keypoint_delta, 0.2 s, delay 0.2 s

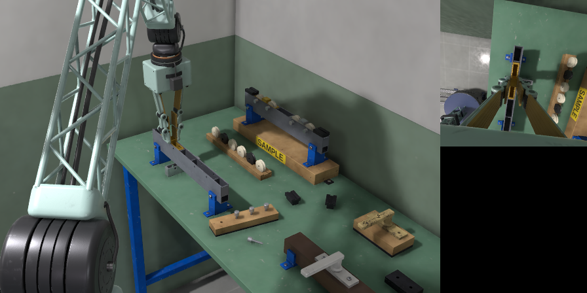R -152 859 1557, 1 100 0, 83 -1 55, 19. Base. Camera 991, 0 50 86, 100 0 0

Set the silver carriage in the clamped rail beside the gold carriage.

R501501498489501494511501508 B500500500
